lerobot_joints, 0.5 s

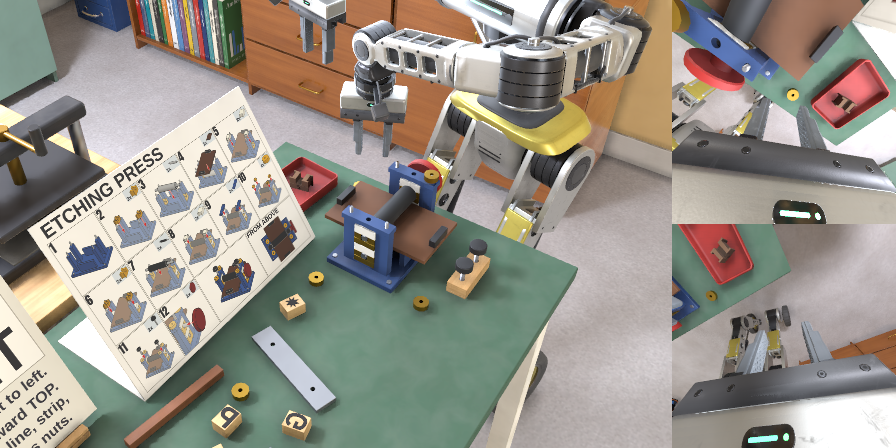R joints 132 66 -115 133 -68 89 -116, 304 -236 1042, 0 0 -100, 0 -100 0, 48. L joints 104 11 -103 104 -79 77 -50, 356 -22 957, 0 1 -100, 64 -77 -1, 38. Torso joints 407. Base. Camera 1111 743 1761, -48 -55 -68, -75 66 0
{"right_j1.pos": 132.4, "right_j2.pos": 65.5, "right_j3.pos": -115.5, "right_j4.pos": 133.0, "right_j5.pos": -68.5, "right_j6.pos": 88.8, "right_j7.pos": -116.5, "right_grip.pos": 44, "left_j1.pos": 103.8, "left_j2.pos": 10.7, "left_j3.pos": -102.9, "left_j4.pos": 103.7, "left_j5.pos": -78.7, "left_j6.pos": 77.4, "left_j7.pos": -50.3, "left_grip.pos": 35, "t1.pos": 406.7, "forward.pos": 0.0, "left.pos": 0.0, "turn_left.pos": 0.0}

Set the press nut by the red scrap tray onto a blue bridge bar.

{"right_j1.pos": 132.4, "right_j2.pos": 65.6, "right_j3.pos": -115.4, "right_j4.pos": 133.0, "right_j5.pos": -68.4, "right_j6.pos": 88.8, "right_j7.pos": -116.5, "right_grip.pos": 44, "left_j1.pos": 96.6, "left_j2.pos": 4.0, "left_j3.pos": -110.2, "left_j4.pos": 97.5, "left_j5.pos": -85.6, "left_j6.pos": 69.4, "left_j7.pos": -15.3, "left_grip.pos": 35, "t1.pos": 406.6, "forward.pos": 0.1, "left.pos": 0.0, "turn_left.pos": 0.0}
